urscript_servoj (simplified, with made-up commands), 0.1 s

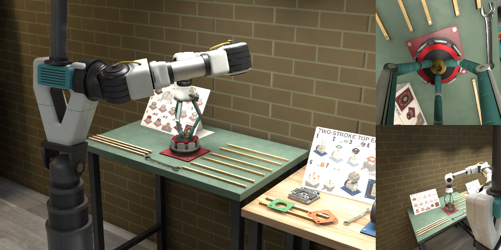R joints 114 53 -115 108 -84 76 109, 495 -201 82, 0 0 -100, -55 84 0, 29, tips 0 -21 200, 18 10 200, -18 10 199. Torso joints 261. Camera -1306 -1213 827, 83 46 -32, 48 -88 -1
servoj([1.9868, 0.9190, -2.0053, 1.8793, -1.4631, 1.3324, 1.9004])
rq_move(213)
set_thumb([0.000, -0.021, 0.200])
set_index([0.018, 0.010, 0.200])
set_middle([-0.018, 0.010, 0.199])
set_torso([0.261])

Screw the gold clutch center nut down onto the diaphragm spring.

servoj([1.9692, 0.9238, -1.9795, 1.8815, -1.4729, 1.3450, 1.2407])
rq_move(212)
set_thumb([0.000, -0.021, 0.199])
set_index([0.019, 0.011, 0.200])
set_middle([-0.018, 0.011, 0.199])
